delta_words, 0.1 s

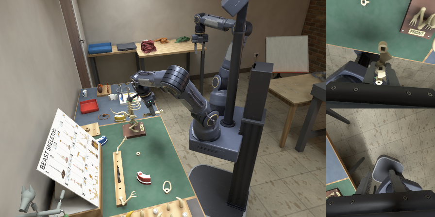R 239 454 1539, 0 100 1, 100 0 1, 40. L -88 640 1038, 24 97 9, -36 0 93, 22. Base. Camera 849, -2 51 86, 100 5 0

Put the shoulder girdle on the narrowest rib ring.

R right 0 tipaway 0 L left 11 up 38 away 19 ccw 14 close 22
